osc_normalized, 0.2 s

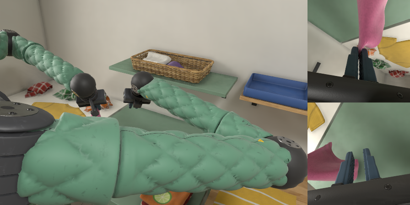R 711 -30 1069, 40 48 -78, 65 -75 -13, 18. L 611 94 1069, 56 28 -78, -58 80 -13, 5. Base. Camera -31 -546 1558, 77 43 -46, 50 -87 3

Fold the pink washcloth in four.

[0.000, 0.000, 0.000, 0.000, 0.000, 0.000, 0.67, 0.000, 0.000, 0.000, 0.000, 0.000, 0.000, 1.00, 0.000, 0.000, 0.000]
